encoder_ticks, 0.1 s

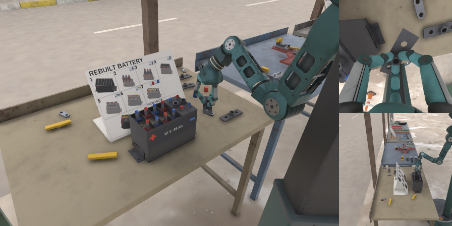R joints -29 9 109 32 -91 133, 382 231 146, 0 1 -100, -11 -99 -1, 15, tips 0 -14 150, 14 8 151, -16 9 151. Torso joints 825. Base. Camera -451 352 664, 82 3 -57, 4 -100 1
1723,2146,3286,2412,1010,3563,15,0,-14,150,14,8,151,-16,9,151,825,0,0,2048

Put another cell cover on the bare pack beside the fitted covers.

1725,2170,3304,2436,951,3550,30,-1,14,132,-26,-10,116,26,-13,112,825,0,0,2048
